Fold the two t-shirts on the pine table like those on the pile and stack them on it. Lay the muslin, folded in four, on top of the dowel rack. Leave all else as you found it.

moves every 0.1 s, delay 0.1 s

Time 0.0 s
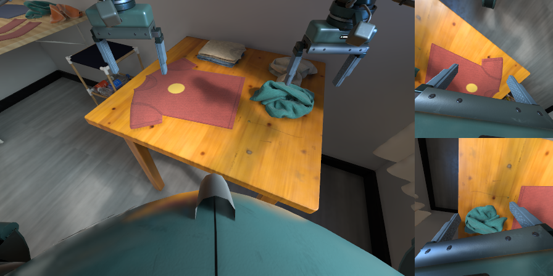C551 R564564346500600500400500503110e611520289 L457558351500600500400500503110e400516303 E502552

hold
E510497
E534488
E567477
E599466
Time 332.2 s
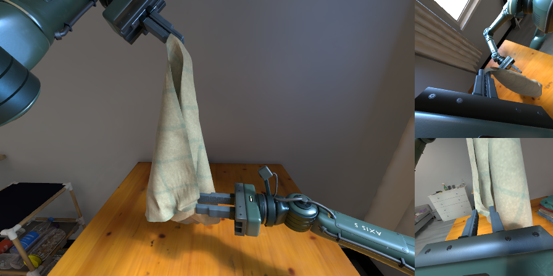C522 R492571330401500512512500599025e610573283 L485488346579557480440571464002e439501297 E500522

R500500500
hold
hold
hold
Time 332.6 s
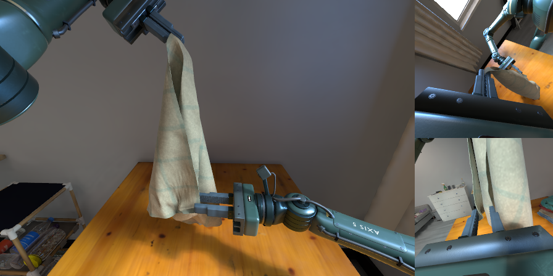C522 R491571330401500512512500599025e610573284 L485488346579557480440571464002e439500296 E500522

hold
hold
hold
hold
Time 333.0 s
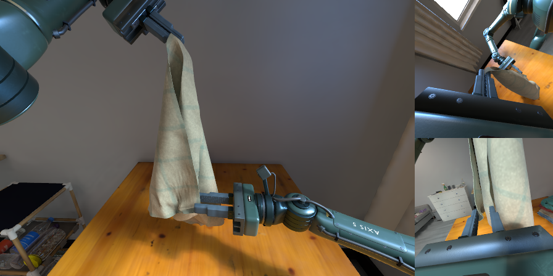C522 R491571330401500512512500599025e610573284 L485488346579557480440571464002e439501296 E500522

hold
hold
hold
hold
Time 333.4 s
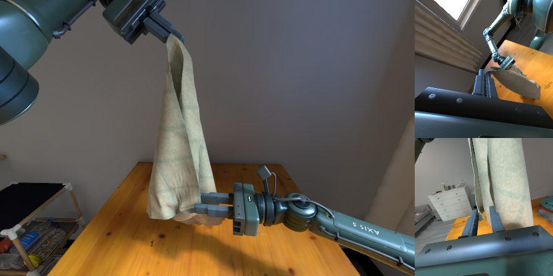C522 R491571330401500512512500599025e610573283 L485488346579557480440571464002e439501296 E500522

hold
hold
hold
hold
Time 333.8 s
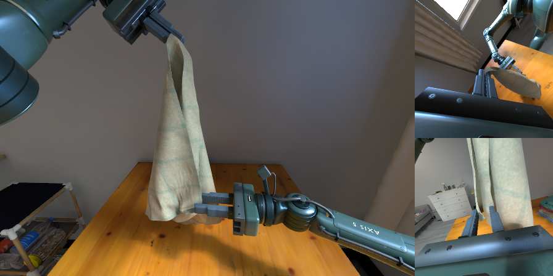C522 R491571330401500512512500599025e610573283 L485488346579557480440571464002e439501296 E500522

hold
hold
hold
hold
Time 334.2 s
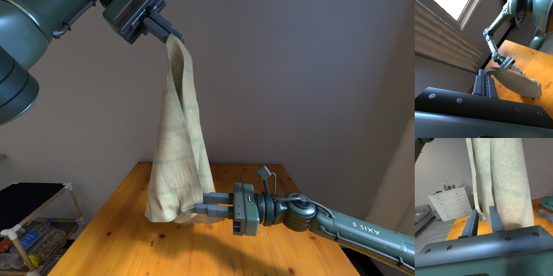C522 R491571330401500512512500599025e610573283 L485488346579557480440571464002e439501296 E500522

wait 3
R498501498
R496501497
R496501498
hold
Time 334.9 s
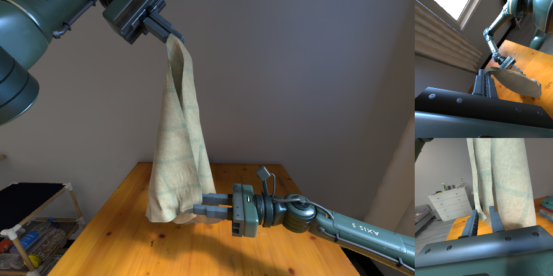C522 R491571329401500512512500599025e610573284 L485488346579557480440571464002e439501296 E500522

R500500500
hold
R500500500500500500494
hold
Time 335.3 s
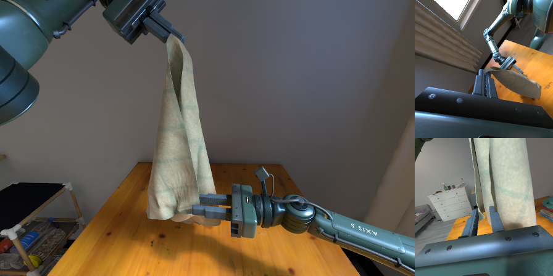C522 R490571329401500512512500599025e609573284 L485488346579557480440571464002e439501296 E500522

hold
R500500500500500500494
hold
R500500500500500500496
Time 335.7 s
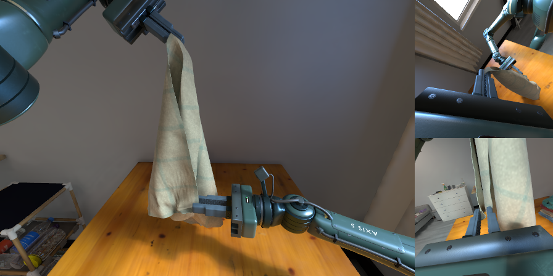C522 R490571329401500512512500599013e609573284 L485488346579557480440571464002e439501296 E500522

hold
R500500500500500500497
hold
R500500500500500500497
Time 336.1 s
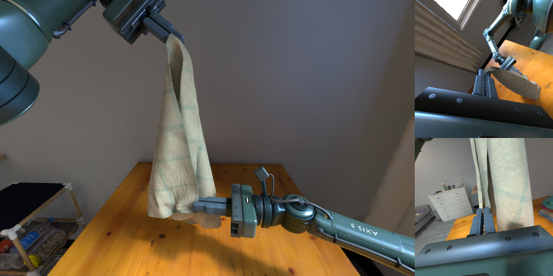C522 R490571329401500512512500599001e609573284 L485488346579557480440571464002e439501296 E500522

hold
hold
R500500500500500500504
hold
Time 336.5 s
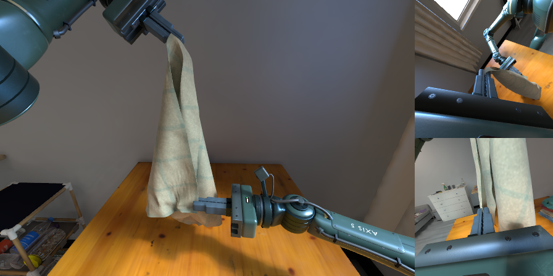C522 R490571329401500512512500599001e609573284 L485488346579557480440571464002e439501296 E500522

hold
hold
hold
hold
R506497500501501499500 L497500500500496500500
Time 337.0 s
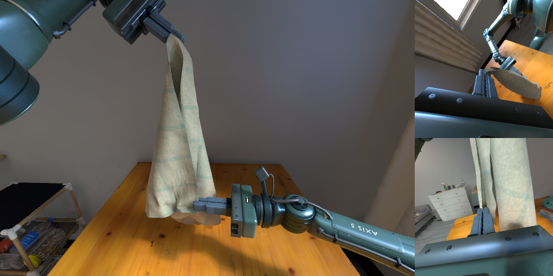C522 R490571329401500512512500599001e609573284 L485488346579557480440571464002e439501296 E500522

R512495499502502498500 L495502498500492500500
R514495499502503497500 L493502496500491500500
R517494499503503496500 L493503496500489500500
R521493499503503495500 L493504497500486500500
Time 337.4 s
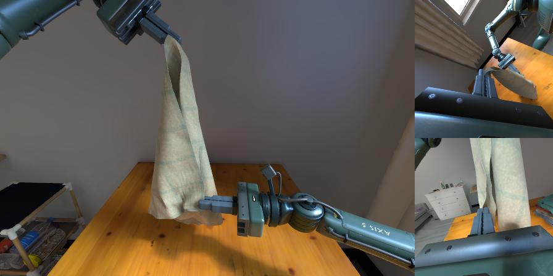C522 R494570329401503515515498599001e613570282 L484488345581557487443571458002e423501294 E500522

R523491498503504494500 L490504496499485500500
R524491498504504494500 L490504495499485500500
R524491499504504494500 L491505496499485500500
R524491499504504494500 L490504496500484500500
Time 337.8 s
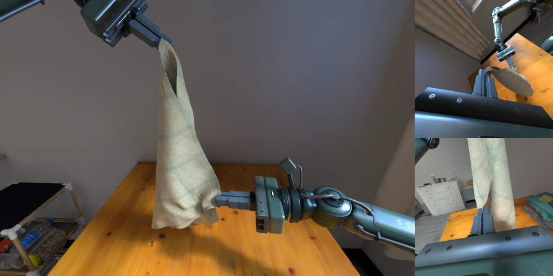C522 R504566328403510521520491598001e620561275 L480490344582557503453570446002e407502287 E500522

R523490498504505493500 L490505496499485500500
R522488498504505493500 L489506495499485501500e479497478
R519486498504504491500 L489507495499486502500
R517485497504505488500e507471486 L488508494499487503500e490498489
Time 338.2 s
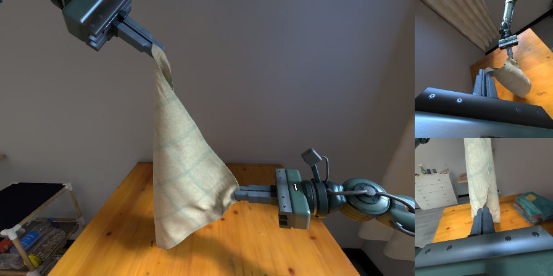C522 R514562328406518528526483595001e626552267 L476492342579557521467569436002e396502278 E500522

R515483497504506486500e506471486 L488509493499487504500e487497482
R515482497505506486500e504478488 L487510493499488504500e488495479
R515481497505505486500e503482489 L487509492499488504500
R515481498504505486500 L487510493499488504500
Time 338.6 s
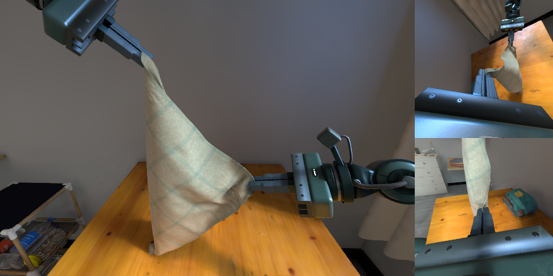C522 R521554326413533537528471592001e629542261 L470496339571562535476567430002e390501270 E500522

R515480498504506487500 L487510493499488505500
R515480497505506487500 L487510493499487505500
R515481497505506486500 L488510493499487504500
R514481497505506486500 L488510493499488504500
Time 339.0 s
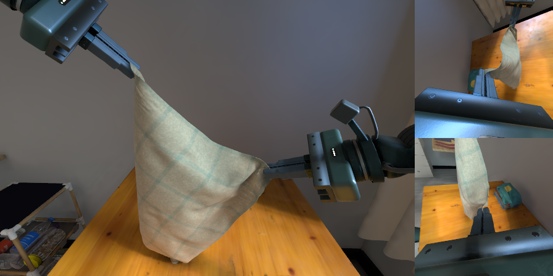C522 R528546325425547547529460587001e629536258 L465500336559566546485565425002e386500263 E500522

R513481496504506486500 L488510492498489504500
R512481495503505486500 L489510491497489504500e496501493
R510481494500504486500 L492511489497490505500e496504498
R508480493497503486500 L494514487496492505500e496505501
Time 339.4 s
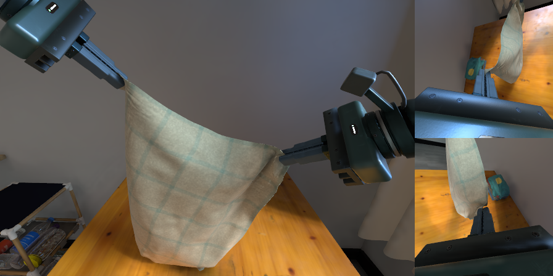C522 R534537323442559556525448582001e627529259 L459505332545571554496562421002e384500258 E500522

R507479491496502486500 L495515485495494505500e497503500
R506480490495502485500 L496515484494495505500e498502499
R506480490495502485500 L497514484494494505500e499502501
R506480491495502485500 L497514484495494505500e500502501
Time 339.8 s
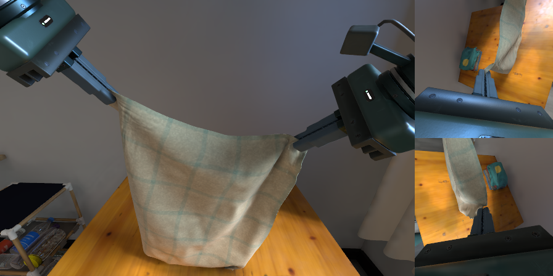C522 R537529320456572554518448584001e624521263 L458511326536577552499556417002e383501258 E500522

R506481491495502486500 L497515484495495505500
R506481490496502486500 L497515484495495505500
R505485492497502489500 L498510489496495503500e500499501
L499504495
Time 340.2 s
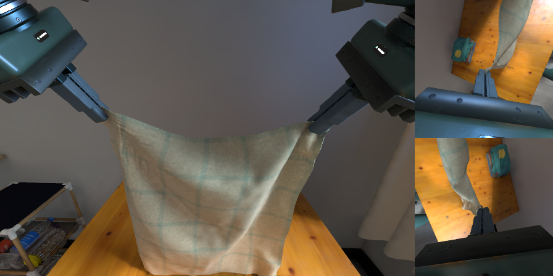C522 R540520316475583550510451587001e616509266 L457517319526583549502550413002e383501257 E500522

hold
hold
R500500500500500500500
hold
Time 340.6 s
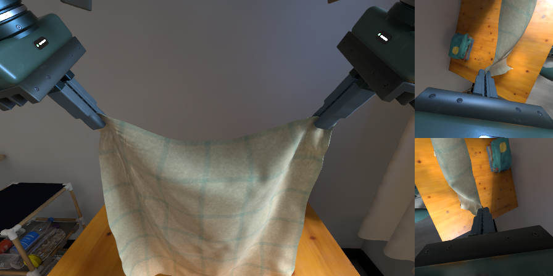C522 R541519315479585549509452587001e615507267 L457519318524584548504548413002e383502258 E500522

hold
E500513
E500535
E500554
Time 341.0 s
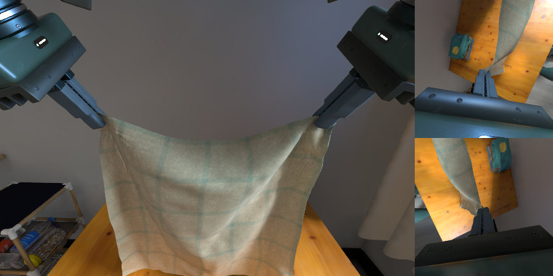C522 R541518315479585549509452587001e615507267 L457518318524584548504548413002e383501258 E500523

E500555
E500538
hold
hold
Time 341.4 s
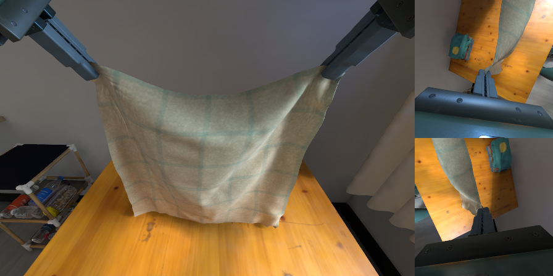C534 R541514316479585549509452587001e615503268 L457514319524584548504548413002e383497260 E500535

hold
hold
hold
hold
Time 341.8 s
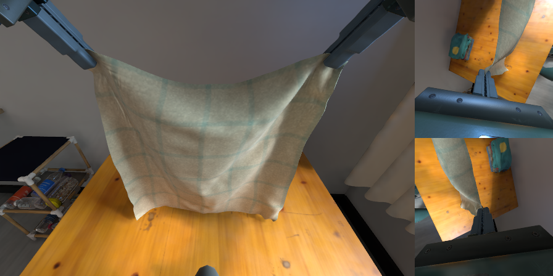C536 R541513317479585549509452587001e615502268 L457513319524584548503548413002e383497260 E500536

hold
hold
hold
hold
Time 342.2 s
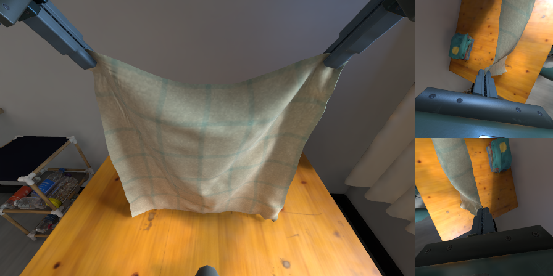C536 R541513317479585549509452587001e615502268 L457513319524584548503548413002e383497260 E500536

hold
hold
hold
hold
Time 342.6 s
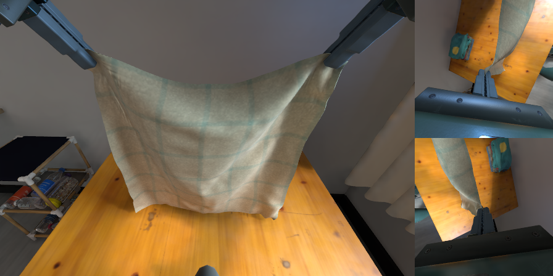C536 R541513317479585549509452587001e615502268 L457513319524584548503548413002e383497260 E500536

hold
hold
hold
hold
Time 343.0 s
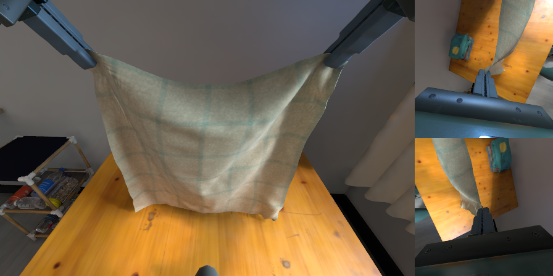C536 R541513317479585549509452587001e615502268 L457513319524584548503548413002e383497260 E500536

hold
hold
hold
hold
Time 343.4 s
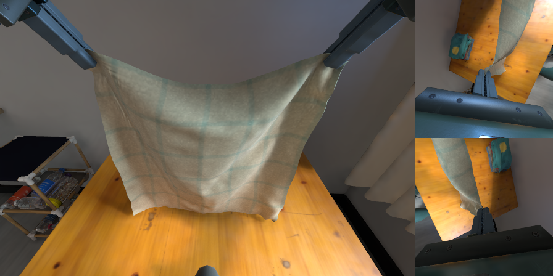C536 R541513317479585549509452587001e615502268 L457513319524584548503548413002e383497260 E500536

hold
hold
hold
hold
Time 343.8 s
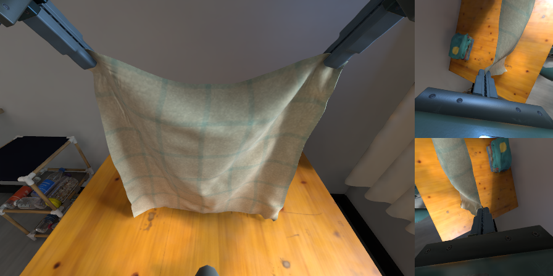C536 R541513317479585549509452587001e615502268 L457513319524584548503548413002e383497260 E500536

R501505509499500497500 L499505509499500503500
R503509518497501494500 L497510518497499506500
R503512523496502493500 L495512523497498507500
R503512522497501493500 L495511522497498507500
